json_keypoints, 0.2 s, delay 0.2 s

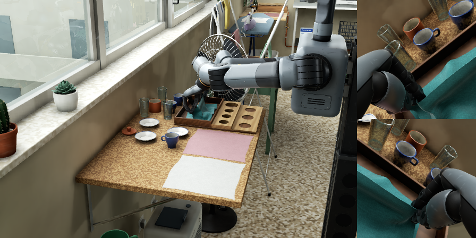R 563 -343 59, -6 6 -100, 100 5 -5, 0, tips 13 46 123, 24 50 125, 6 55 126, -13 48 121. L 570 -182 62, -5 -6 -100, -100 6 4, 0, tips 7 -48 120, 23 -38 120, 6 -58 128, -13 -47 121. Base. Camera 91 1618 794, 27 -88 -39, -96 -29 0
{"right": {"points": [570.1, -350.7, 178.7, 553.3, -343.5, 59.6, 573.3, -342.4, 58.6], "thumb": [12.5, 45.9, 123.0], "index": [23.7, 49.5, 124.6], "middle": [5.6, 55.3, 125.5], "ring": [-12.6, 47.6, 121.1]}, "left": {"points": [576.0, -174.3, 181.5, 560.5, -181.3, 62.3, 580.4, -182.5, 61.4], "thumb": [6.8, -48.0, 120.4], "index": [22.7, -37.9, 119.8], "middle": [5.6, -57.7, 128.1], "ring": [-12.6, -47.4, 121.3]}, "base": [0.0, 0.0, 0.000]}

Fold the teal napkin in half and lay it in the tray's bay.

{"right": {"points": [572.1, -350.4, 177.9, 555.4, -343.1, 58.9, 575.3, -342.1, 57.8], "thumb": [21.8, 78.2, 105.8], "index": [21.9, 30.2, 115.3], "middle": [5.6, 41.3, 119.0], "ring": [-13.1, 47.8, 121.0]}, "left": {"points": [577.9, -174.6, 180.9, 561.9, -181.8, 61.7, 581.9, -183.0, 60.8], "thumb": [20.7, -74.6, 106.5], "index": [21.7, -28.7, 114.6], "middle": [5.6, -39.3, 119.3], "ring": [-12.2, -48.1, 121.3]}}
